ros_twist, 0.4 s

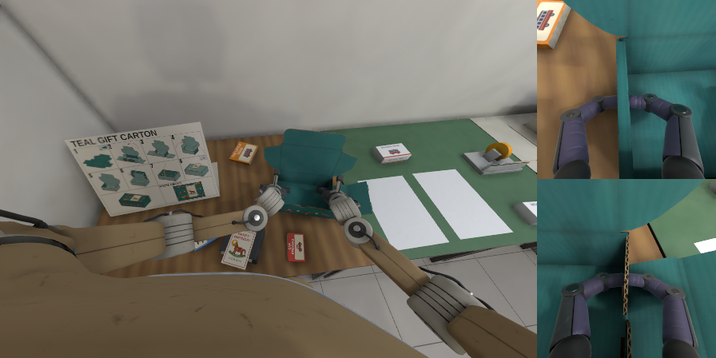R 530 -134 16, 75 5 -66, 7 -100 0, 0, tips 0 -8 128, 0 6 130. L 489 85 17, 70 4 -72, 7 -100 1, 5, tips 0 8 127, 0 -13 129. Base. Head 14 55. Camera 82 18 659, 56 14 -82, 24 -97 0

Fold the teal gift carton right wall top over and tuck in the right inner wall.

right_twist: {linear: {x: 0.001, y: 0.000, z: -0.001}, angular: {x: 0.00, y: 0.00, z: 0.00}}
right_gripper: {position: 0.000}
right_thumb: {thumb_x: 0.000, thumb_y: 0.000, thumb_z: 0.000}
right_index: {index_x: 0.000, index_y: 0.000, index_z: 0.000}
left_twist: {linear: {x: 0.000, y: -0.001, z: -0.004}, angular: {x: 0.00, y: 0.00, z: 0.00}}
left_gripper: {position: 0.013}
left_thumb: {thumb_x: 0.000, thumb_y: 0.024, thumb_z: 0.007}
left_index: {index_x: 0.000, index_y: -0.032, index_z: 0.009}
cmd_vel: {linear: {x: 0.000, y: 0.000}, angular: {z: 0.000}}
head: {pan: 0.00, tilt: 0.00}
